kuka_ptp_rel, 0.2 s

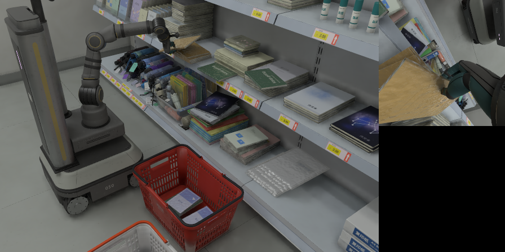R joints -49 20 -79 81 -130 -77 -40, 555 -29 677, 90 29 -33, -37 12 -92, 0, tips -3 36 100, 18 40 103, 3 49 106. Torso joints 14. Base. Camera -421 -1533 1378, 48 68 -56, 82 -58 0

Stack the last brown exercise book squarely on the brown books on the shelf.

PTP_REL {A1 3.30, A2 0.95, A3 2.22, A4 -0.50, A5 2.22, A6 -2.01, A7 2.89}
